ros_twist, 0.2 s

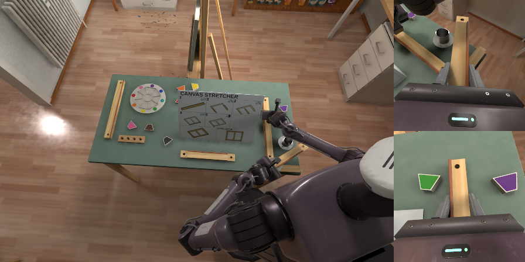R 557 -239 18, 59 -24 -77, -38 -92 0, 40. L 245 -113 95, 16 -78 -61, -98 -20 -1, 39. Base. Camera 133 347 1089, 38 -13 -92, -33 -95 0

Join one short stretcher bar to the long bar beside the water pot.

right_twist: {linear: {x: 0.000, y: 0.000, z: 0.000}, angular: {x: 0.00, y: 0.00, z: 0.00}}
right_gripper: {position: 0.000}
left_twist: {linear: {x: -0.010, y: -0.172, z: -0.053}, angular: {x: 0.02, y: -0.02, z: -0.74}}
left_gripper: {position: 0.029}
cmd_vel: {linear: {x: 0.000, y: 0.000}, angular: {z: 0.00}}
